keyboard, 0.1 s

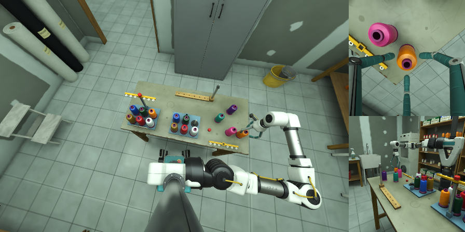R 546 919 225, 0 100 0, 100 0 8, 65, tips 0 -39 199, 34 20 200, -34 19 199. Base. Camera 1033, -1 93 36, 100 1 0

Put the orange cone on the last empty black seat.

> f4 w1
